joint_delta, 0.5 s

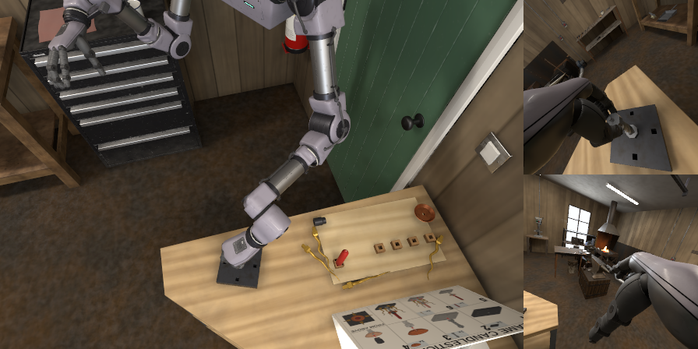R joints 16 5 135 38 -89 11, 503 -147 487, 22 52 -83, 88 26 40, 96, tips 15 -12 123, 26 105 124, 5 106 125, -16 106 122, -40 102 103. L joints 2 26 86 45 -57 -34, 475 393 125, 0 0 -100, -90 44 0, 21, tips 18 -28 124, 22 -65 125, 5 -63 125, -12 -43 55, -28 -40 51. Torso joints 710. Base. Camera 633 677 1100, -35 -38 -85, -72 70 -1

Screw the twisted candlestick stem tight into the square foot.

R500500499500500500500t500500500i500500500 L508505491525487462485t502457478i498522491m500522489r500500500l500499500 B500500500
